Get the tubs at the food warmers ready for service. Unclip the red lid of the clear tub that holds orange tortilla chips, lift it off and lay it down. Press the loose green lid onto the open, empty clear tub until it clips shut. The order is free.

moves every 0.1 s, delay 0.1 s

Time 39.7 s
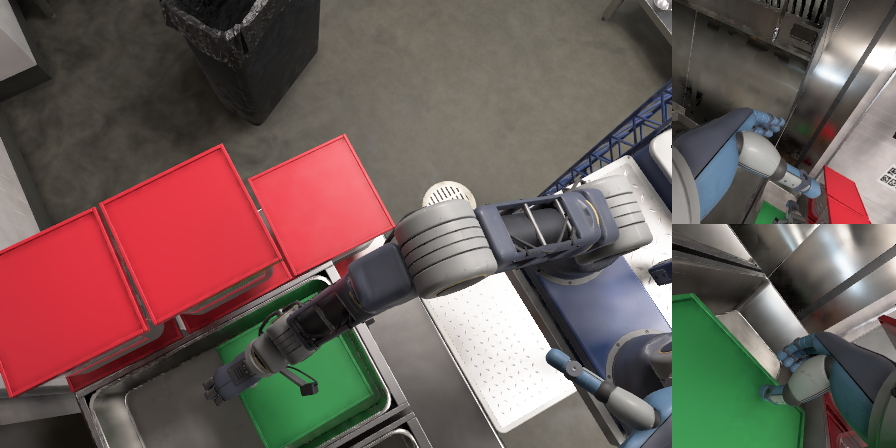C576 R452771243479597488417476450040t512513604i518565605m503565605r490566602e531670286 L542630242408524531534507594080t513510603i518411604m503411605r489410602e672641271

R494502497
R494500497
R494498497
R495497497
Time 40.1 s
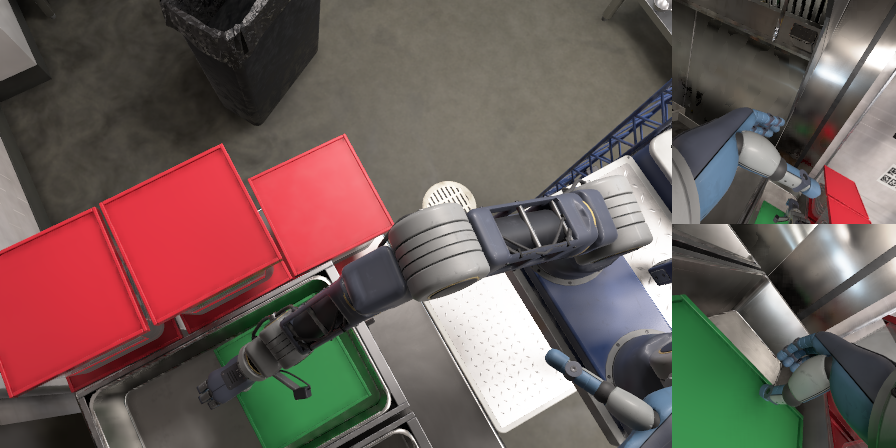C576 R449771241480597488417476450040t512513604i518565605m503565605r490566602e529673286 L542630242408524531534507594080t513510603i518411604m503411605r489410602e672641271

R499493499
R504487501
R506484503
R506485503
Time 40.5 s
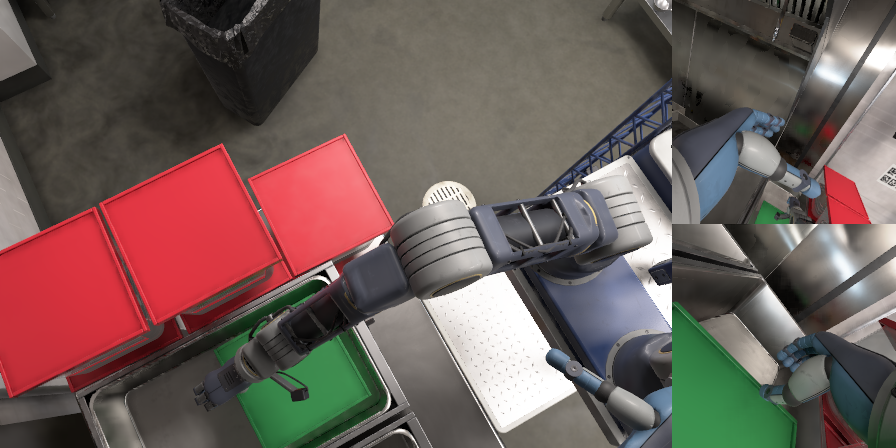C576 R449768241479597488417476450040t512513604i518565605m503565605r490566602e530672287 L542630242408524531534507594080t513510603i518411604m503411605r489410602e672641271

R504491502
hold
hold
R513500504501500498500
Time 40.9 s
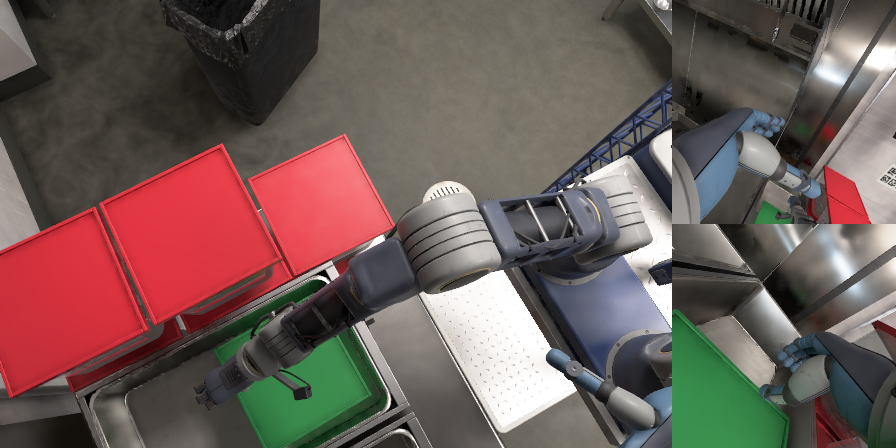C576 R450765242479597488417476450040t512513604i518565605m503565605r490566602e532669288 L542630242408524531534507594080t513510603i518411604m503411605r489410602e672641271

R525501507503500496500
R529500508503500495500
R529501508503500494500
R529501508503500494500
